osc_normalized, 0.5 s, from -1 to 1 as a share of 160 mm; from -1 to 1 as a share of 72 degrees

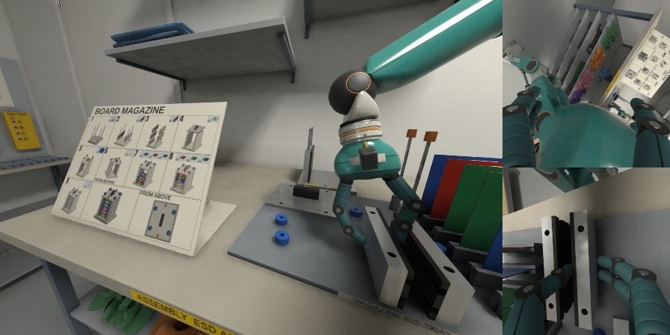R 188 -371 57, -34 17 -93, 90 33 -27, 33, tips 0 -25 146, 12 24 146, -12 25 146. L 94 363 85, 40 -71 -58, 61 -27 75, 126, tips 0 75 145, 12 -74 147, -12 -74 147. Base. Head -46 16. Camera 173 -67 230, 67 -69 -28, -72 -70 0

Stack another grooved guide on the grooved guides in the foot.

[-0.017, -0.005, -0.006, 0.000, 0.000, 0.000, 0.62, 0.000, -0.028, 0.000, 0.000, -0.030, 0.000, 0.000, -0.030, 0.000, 0.000, 0.000, 0.000, 0.000, 0.000, 0.000, -1.00, 0.000, 0.000, 0.000, 0.000, 0.000, 0.000, 0.000, 0.000, 0.000, 0.000, 0.000, 0.000, 0.000, 0.000]
